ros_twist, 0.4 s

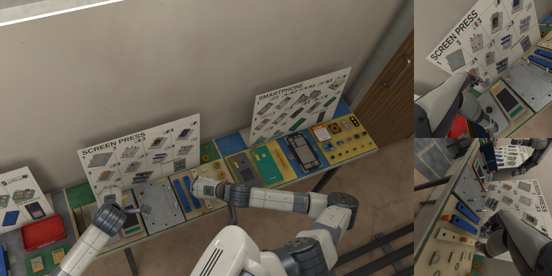R 489 -155 75, 58 -16 -79, 32 95 4, 13, tips 15 27 124, 15 67 126, 6 44 74, -10 40 66, -22 39 59. L 479 149 173, 0 0 -100, -99 17 0, 96, tips 15 12 123, 21 -106 124, 4 -106 125, -13 -107 122, -28 -104 102. Base. Camera -12 158 1404, 44 -27 -86, -40 -91 8

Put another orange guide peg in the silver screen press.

right_twist: {linear: {x: -0.007, y: -0.022, z: -0.040}, angular: {x: -0.02, y: -0.02, z: 0.01}}
right_gripper: {position: 0.013}
right_thumb: {thumb_x: 0.000, thumb_y: 0.000, thumb_z: 0.000}
right_index: {index_x: 0.000, index_y: 0.000, index_z: 0.000}
right_middle: {middle_x: 0.000, middle_y: 0.000, middle_z: 0.000}
right_ring: {ring_x: 0.000, ring_y: 0.000, ring_z: 0.000}
right_little: {little_x: 0.000, little_y: 0.000, little_z: 0.000}
left_twist: {linear: {x: 0.000, y: 0.000, z: 0.000}, angular: {x: 0.00, y: 0.00, z: 0.00}}
left_gripper: {position: 0.096}
left_thumb: {thumb_x: 0.000, thumb_y: 0.000, thumb_z: 0.000}
left_index: {index_x: 0.000, index_y: 0.000, index_z: 0.000}
left_middle: {middle_x: 0.000, middle_y: 0.000, middle_z: 0.000}
left_ring: {ring_x: 0.000, ring_y: 0.000, ring_z: 0.000}
left_little: {little_x: 0.000, little_y: 0.000, little_z: 0.000}
cmd_vel: {linear: {x: 0.000, y: 0.000}, angular: {z: 0.000}}
